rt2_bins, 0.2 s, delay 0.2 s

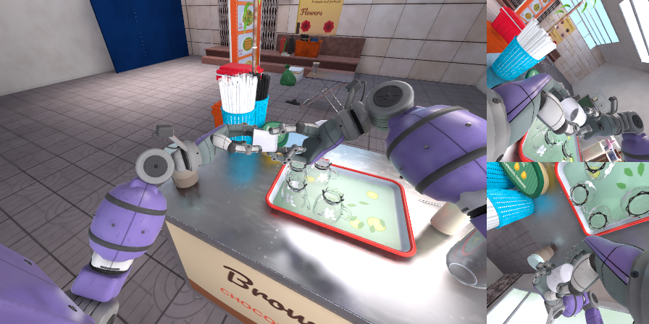R 548 163 215, -43 90 0, 16 7 -98, 40, tips 16 16 124, 24 70 125, 6 72 125, -10 42 58. L 532 199 218, 37 -93 -3, -93 -37 0, 48, tips 15 -13 125, 23 -76 125, 6 -76 125, -10 -40 66. Camera 177 41 456, 70 38 -61, 48 -88 0

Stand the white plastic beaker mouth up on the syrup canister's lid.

0 128 128 128 128 128 128 149 129 122 129 128 130 128 128 133 129 128 128 128 128 128 128 128 128 128 172 128 123 127 128 129 127 128 130 127 128 128 125
